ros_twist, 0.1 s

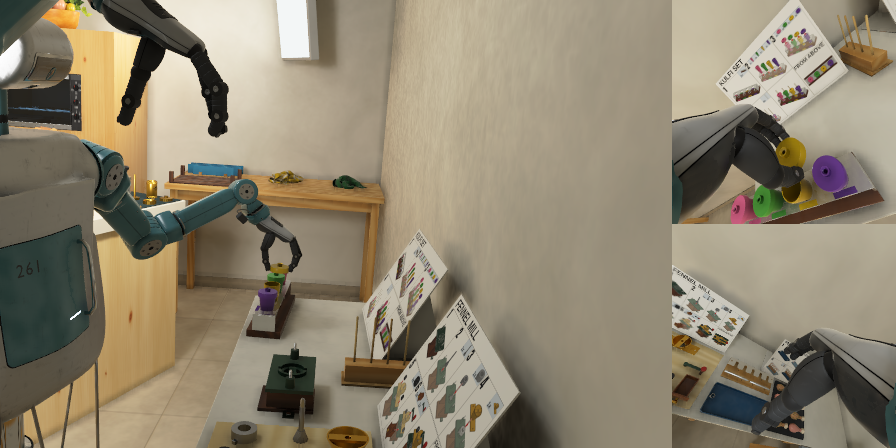R 438 -177 611, 0 0 -100, 100 0 0, 96, tips 15 -12 123, 21 106 124, 4 106 125. L 276 705 179, 0 0 -100, -92 -39 0, 43, tips 15 -18 124, 21 -77 125, 3 -76 125. Base. Camera 804 -838 662, -23 95 -21, 96 25 7

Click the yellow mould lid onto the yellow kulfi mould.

right_twist: {linear: {x: 0.000, y: 0.000, z: 0.000}, angular: {x: 0.00, y: 0.00, z: 0.00}}
right_gripper: {position: 0.096}
right_thumb: {thumb_x: 0.000, thumb_y: 0.000, thumb_z: 0.000}
right_index: {index_x: 0.000, index_y: 0.000, index_z: 0.000}
right_middle: {middle_x: 0.000, middle_y: 0.000, middle_z: 0.000}
left_twist: {linear: {x: -0.077, y: 0.094, z: -0.079}, angular: {x: 0.00, y: -0.04, z: 0.26}}
left_gripper: {position: 0.029}
left_thumb: {thumb_x: 0.000, thumb_y: 0.000, thumb_z: 0.000}
left_index: {index_x: 0.000, index_y: 0.000, index_z: 0.000}
left_middle: {middle_x: 0.000, middle_y: 0.000, middle_z: 0.000}
cmd_vel: {linear: {x: 0.000, y: 0.000}, angular: {z: 0.00}}
